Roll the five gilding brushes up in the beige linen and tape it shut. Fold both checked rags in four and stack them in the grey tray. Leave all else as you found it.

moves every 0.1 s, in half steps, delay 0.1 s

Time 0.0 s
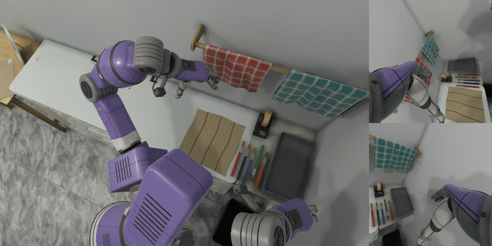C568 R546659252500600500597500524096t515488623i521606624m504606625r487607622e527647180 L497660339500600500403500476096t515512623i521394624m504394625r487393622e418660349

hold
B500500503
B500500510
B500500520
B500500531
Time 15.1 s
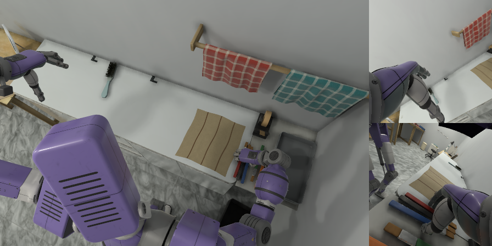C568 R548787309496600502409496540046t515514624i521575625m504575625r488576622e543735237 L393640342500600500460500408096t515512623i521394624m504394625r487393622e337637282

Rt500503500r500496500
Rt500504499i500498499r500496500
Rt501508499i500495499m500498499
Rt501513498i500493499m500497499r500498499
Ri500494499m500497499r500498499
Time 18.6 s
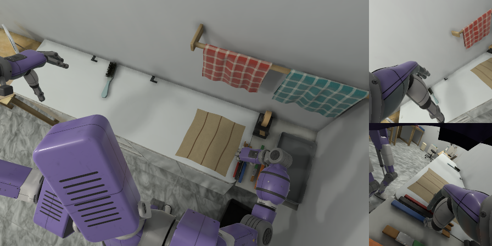C568 R548783309496600502409496540022t515527623i521564625m504565625r487567621e544734236 L393640342500600500460500408096t515512623i521394624m504394625r487393622e337637282

hold
Ri500502500
Rt500496501i501506501m500502500r500499500
Rt500486502i501518503m500512502r501488493
Rt500473501i502527501m501521502r502475476
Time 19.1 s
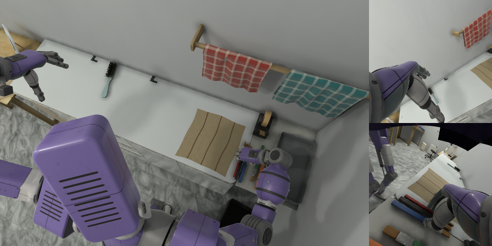C568 R548783309496600502409496540031t515524625i521571626m504569625r488567621e544734236 L393640342500600500460500408096t515512623i521394624m504394625r487393622e337637282

Rt500470499i502531498m502533500r502474455
Rt501478498r502486457
Rt500487497m501517498r501497474
Rt500494498r500502489
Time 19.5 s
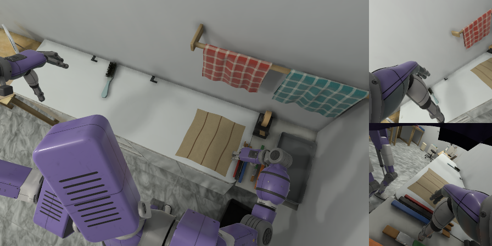C568 R548783309496600502409496540093t515494625i523603625m506600627r490538578e544734236 L393640342500600500460500408096t515512623i521394624m504394625r487393622e337637282

Ri500501500
Rr500501497
hold
Rt500511501i500491501m500495499
Rt500517502i500488501m500489500
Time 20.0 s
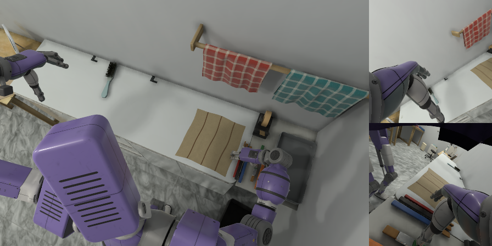C568 R548783309496600502409496540096t515488623i523605624m506606626r490540566e544734236 L393640342500600500460500408096t515512623i521394624m504394625r487393622e337637282

R500502500t500516501i500488500m500488500
R500504500t500513500i500489500m500488500
R498504502t500505500i500490500m500488500
R498504502t500504500i500495500m500494500
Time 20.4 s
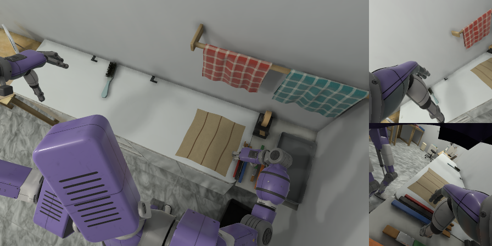C568 R548784309496600502409496540067t515508624i523589625m506591625r490540566e544734236 L393640342500600500460500408096t515512623i521394624m504394625r487393622e337637282

R500504500i500497500m500495500
R500504500t500504500m500499500
R498504500t500508500i500497500m500497500r500500498
R498504502t500501500i500499500m500499500r500499500
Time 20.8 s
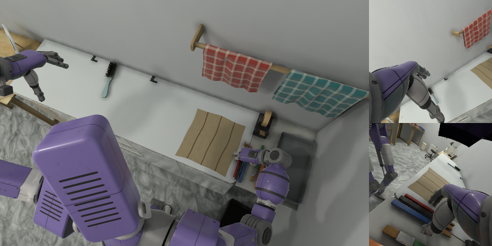C568 R548785309496600502409496540060t515510624i523584625m506585625r490540566e544734237 L393640342500600500460500408096t515512623i521394624m504394625r487393622e337637282

R500504502500500502500t500498500m500499500r500500501
R500504502r500500501
hold
R498504500
